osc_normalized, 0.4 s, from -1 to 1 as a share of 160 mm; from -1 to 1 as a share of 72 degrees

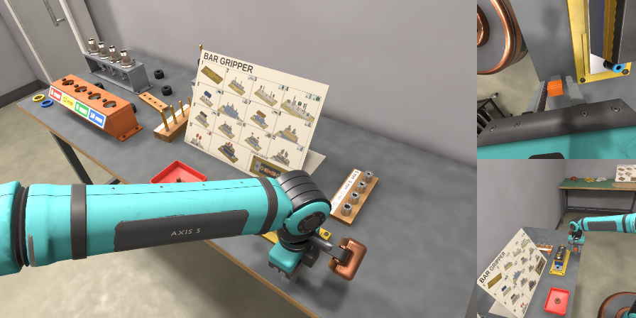R 417 -395 33, 0 0 -100, 95 -30 0, 37. Camera 90 -457 666, 66 32 -68, 37 -93 -9

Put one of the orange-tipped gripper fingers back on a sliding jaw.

[0.000, -0.001, 0.023, 0.000, 0.000, 0.000, 1.00]
